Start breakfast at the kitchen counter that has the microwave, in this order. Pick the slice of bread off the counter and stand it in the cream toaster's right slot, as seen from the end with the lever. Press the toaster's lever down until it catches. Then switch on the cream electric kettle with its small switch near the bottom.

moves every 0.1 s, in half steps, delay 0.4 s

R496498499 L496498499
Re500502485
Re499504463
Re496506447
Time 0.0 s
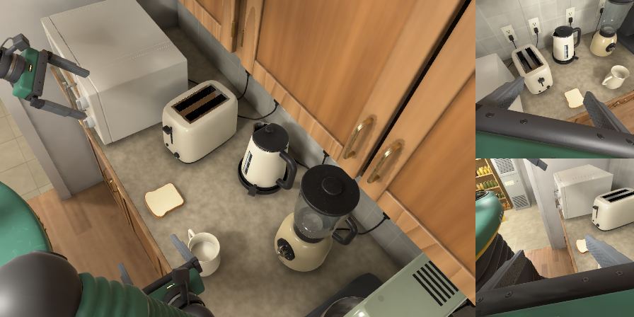C554 R462696327450544574582498557110e450602275 L411677421572566522508525403110e334587348

Re496510440 L497496499
Re496514439
Re495518437
Re494522435
R498496501e496528432
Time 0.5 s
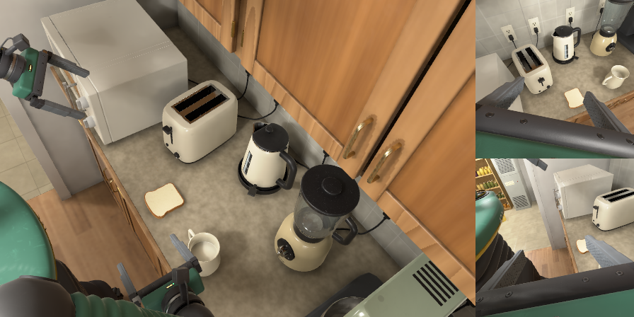C554 R461696327450544574582499557110e449604266 L411677421572566522508524403110e334587348

Re495534430
Re495540430
Re494544433
Re494550435
Re495558437
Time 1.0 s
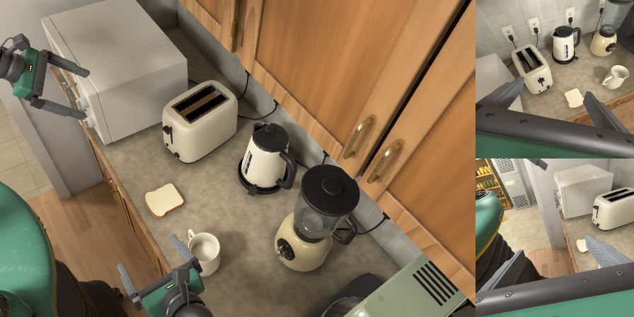C554 R462696327450544574582498557110e448610249 L411677421572566522507525403110e334587348

Re496564439 L496498501
Re495568443
Re494572447
R496502508500504500460e496564459 L497504503502504499460
R497516524496512501460e500536481 L500518506505514496460
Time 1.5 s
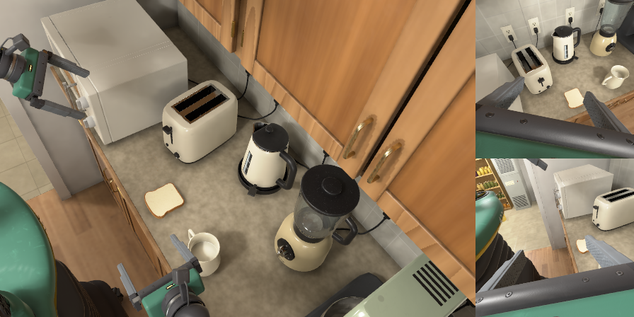C554 R462696326450544574582498557110e447624232 L411677421572566522507525403110e334587348

R499530544492520500460e506510500 L504534511508522493460
R499544563490528501463 L505548517512528492460
R500552573490534501500 L505554517514532491472
R498554576490536501500 L504560513515534489500
R498556574488536502500 L504562507517534488500
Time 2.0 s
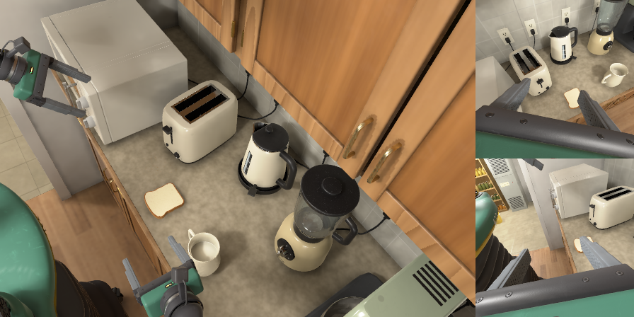C554 R462700331455546577587500550077e447636224 L412680421575564518499528404075e337586355

R495558573488536502500 L507566502519532486500
R491560574488536502500 L507570496521528485500
R486560576488536502500 L505574490522526483500
R482560577488536502500 L506576486521526481500
R479560575487536500500 L505580484523524480500
